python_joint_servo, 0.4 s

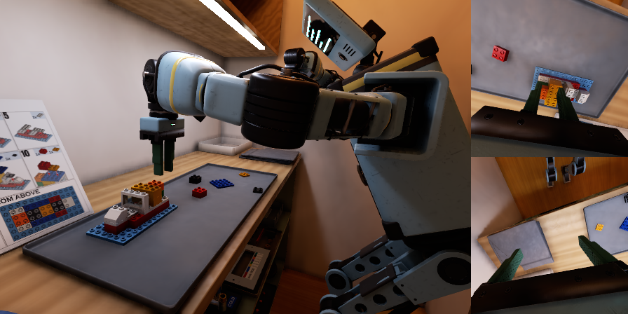R joints 151 46 -90 113 -59 102 -110, 401 -201 1126, -1 0 -100, 0 100 0, 110. L joints 117 68 -79 89 89 -100 31, 514 469 963, 0 1 -100, -17 99 1, 31. Torso joints 387. Camera 115 890 1125, 43 -87 -22, -89 -46 6
right.servo_j([2.644, 0.809, -1.577, 1.979, -1.026, 1.783, -1.913])
right.gripper.move(0.110)
left.servo_j([2.037, 1.182, -1.372, 1.556, 1.545, -1.744, 0.539])
left.gripper.move(0.031)
torso.move(0.387)

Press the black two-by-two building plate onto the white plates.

right.servo_j([2.641, 0.809, -1.579, 1.980, -1.028, 1.781, -1.913])
left.servo_j([1.994, 1.181, -1.390, 1.936, 1.582, -1.691, 0.956])
torso.move(0.388)
